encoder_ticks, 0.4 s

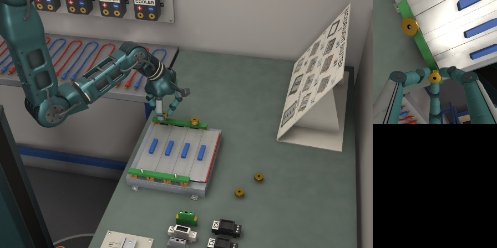R joints -29 -6 112 -11 -67 -164, 375 145 76, 0 0 -100, -97 -25 0, 20, tips 0 -19 152, 16 9 152, -16 9 152. Torso joints 829. Base. Camera 310 -993 1022, 9 75 -66, 99 -15 -4
1714,1978,3320,1928,1286,181,20,0,-19,152,16,9,152,-16,9,152,829,0,0,2048

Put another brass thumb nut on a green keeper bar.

1712,1980,3303,1926,1302,186,5,0,-10,147,5,0,146,-6,1,146,829,0,0,2048
